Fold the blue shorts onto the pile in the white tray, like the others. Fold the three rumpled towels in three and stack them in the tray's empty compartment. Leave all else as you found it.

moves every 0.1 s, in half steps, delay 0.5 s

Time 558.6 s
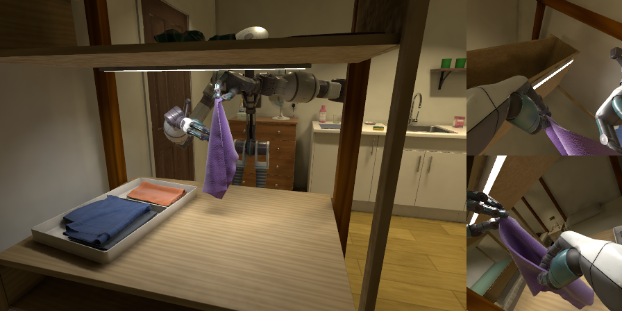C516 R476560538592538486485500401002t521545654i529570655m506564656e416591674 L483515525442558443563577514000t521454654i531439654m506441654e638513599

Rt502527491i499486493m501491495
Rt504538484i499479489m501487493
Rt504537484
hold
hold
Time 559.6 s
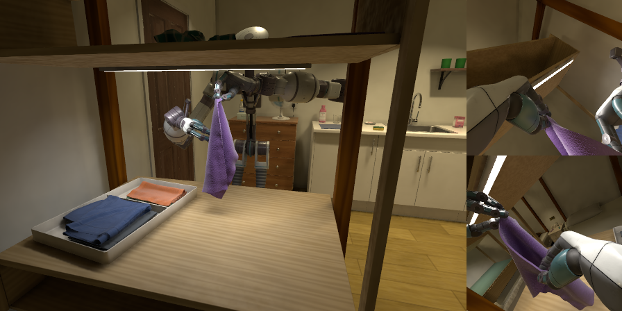C516 R476560538592537486485500401000t522546654i529566655m505561655e416591674 L483515525442558443563577514000t521454654i531439654m506441654e638513599

hold
R486490508501502510500 L498498504506490495500e496472496
R473478514505502520500 L497498508512480489500
R464466520505504526500 L494494514513476488500
R462470521505504526500 L494500514515476486500e479444489
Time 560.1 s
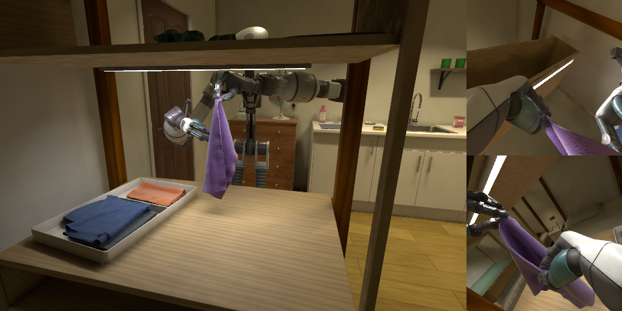C516 R476560538592537486485500401000t522546654i529566655m505561655e416591674 L483515525442558443563577514000t521454654i531439654m506441654e638513599

R465474518506504524500 L494502511515476484500
R468470516506504524500 L495496510515474484500
R468472516505504526500 L495500510515474484500
R467472517505504526500 L495500510515476486500
R468468518505502526500 L494498511515476486500
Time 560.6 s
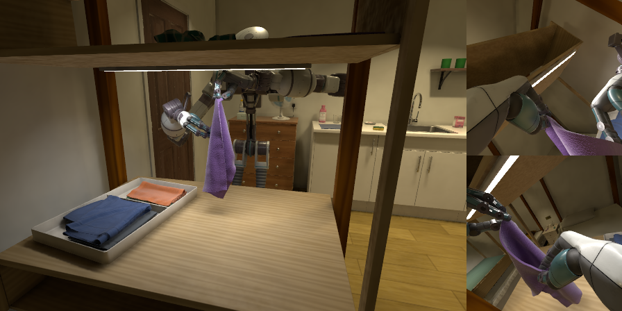C516 R469555542584552485482500402000t522546654i529566655m505561655e407585674 L483516527456567441565570530000t521454654i531439655m506441654e635503597

R468468518505502526500 L495496510515476486500
R473466512502502528500 L498498507515484489500
R477462505499502531500 L498500504513494493500
R483460502499500531500 L503502503514498495500
R483458502496500531500 L503502503514498498500e492480500
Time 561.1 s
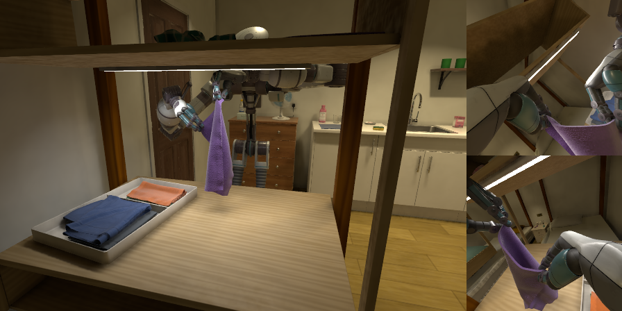C516 R460548546570570485479500402000t522546654i529566655m505561655e397574672 L483516529478579443564556553000t521454654i531439655m506441654e626492593

R481458503496500531500 L501500504514498498500
R479460503497502532500 L498502504514498498500
R479460503497502532500 L498500504514498498500
R480460502497500532500 L500500503514498498500
R481460503496500531500 L503502503514498498500
